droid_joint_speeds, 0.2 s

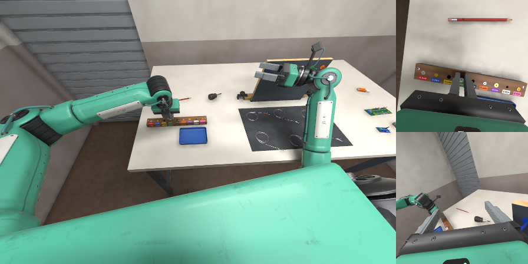R joints 15 35 23 113 -81 71 -27, 566 -361 244, 62 78 -7, 76 -62 -19, 110. L joints 77 25 -84 105 -116 89 72, 577 31 42, 26 -3 -96, -13 -99 0, 11. Torso joints 551. Camera 125 -16 531, 56 -12 -82, -20 -98 0

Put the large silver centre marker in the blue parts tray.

[0.00, 0.00, 0.00, 0.00, 0.00, 0.00, 0.00, 0.00, 0.06, -0.02, 0.05, 0.05, 0.07, 0.09, 0.04, 1.00, 0.000]
